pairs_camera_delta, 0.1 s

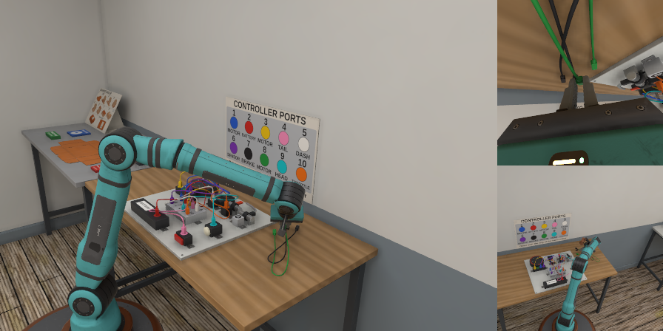R 132 215 1398, 1 51 86, -100 -4 3, 12. Base. Camera 725, 3 -94 -33

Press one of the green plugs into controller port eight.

position x=-16 y=-19 z=-93 rotation rx=-16.0 ry=-0.2 rz=+0.7 grip=-12 | base forward=+0 left=+0 turn_left=+0.0
